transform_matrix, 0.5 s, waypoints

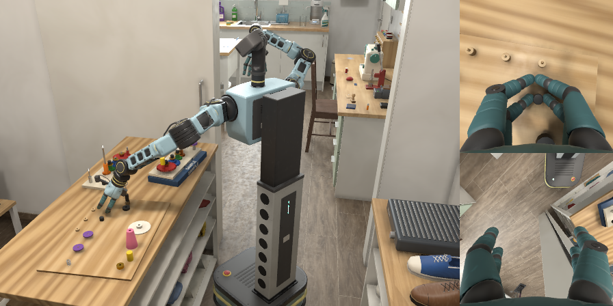R 392 -329 397, 0 0 -100, 0 100 0, 112, tips 19 -66 131, 19 66 131, -19 66 131, -19 -66 131. L 244 708 33, 35 39 -85, 75 -66 0, 0, tips 19 5 129, 19 -10 129, -19 -12 131, -19 18 131. Base. Camera -1185 1294 979, 67 -61 -43, -67 -74 -1
right matrix: -1.000 0.000 -0.002 0.392 0.000 1.000 -0.001 -0.329 0.002 -0.001 -1.000 0.397; gripper: 0.112; thumb: 0.019 -0.066 0.131; index: 0.019 0.066 0.131; middle: -0.019 0.066 0.131; ring: -0.019 -0.066 0.131
left matrix: 0.559 0.751 0.351 0.244 0.640 -0.660 0.393 0.708 0.527 0.004 -0.850 0.033; gripper: 0.000; thumb: 0.019 0.005 0.129; index: 0.019 -0.010 0.129; middle: -0.019 -0.012 0.131; ring: -0.019 0.018 0.131
base: 0.000 0.000 0.000

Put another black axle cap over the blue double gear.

right matrix: -1.000 0.000 -0.002 0.392 0.000 1.000 -0.002 -0.329 0.002 -0.002 -1.000 0.397
left matrix: 0.559 0.751 0.351 0.244 0.640 -0.660 0.393 0.708 0.527 0.004 -0.850 0.059; thumb: 0.019 0.006 0.129; index: 0.019 -0.009 0.129; middle: -0.019 -0.007 0.130; ring: -0.019 0.012 0.129
